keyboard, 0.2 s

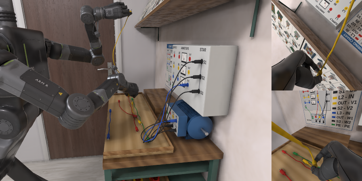R -44 304 979, -20 73 65, 93 -8 37, 2, tips 15 34 124, 16 57 125, 7 45 63, -10 41 57, -22 41 51. L -37 -154 1001, 70 -16 70, -71 -2 71, 1, tips 13 -35 125, 16 -57 126, 7 -44 66, -10 -42 58, -21 -41 53. Base. Camera 418, 0 28 96, 100 1 0

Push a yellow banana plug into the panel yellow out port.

R> a1 r17 s25 k3 q1 l7 x1 L> a8 f26 s15 k2 e3 j4 x1
